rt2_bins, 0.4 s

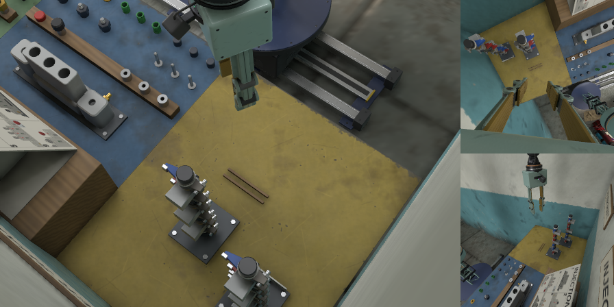R 790 539 436, -2 1 -100, -50 -87 0, 56. Camera 1136 862 1223, -28 -29 -91, -62 78 -6

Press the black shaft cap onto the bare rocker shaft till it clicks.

1 128 128 128 128 128 128 174
